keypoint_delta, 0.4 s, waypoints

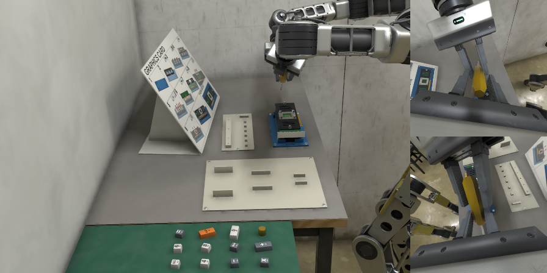R 215 600 1545, -3 71 -71, -100 0 4, 25. L 214 577 1520, 4 71 71, 84 36 -40, 42. Base. Camera 722, -3 46 89, 100 7 0

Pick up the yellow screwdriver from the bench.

R499498499476502502525502500 L501500500463485517533514484 B500500500
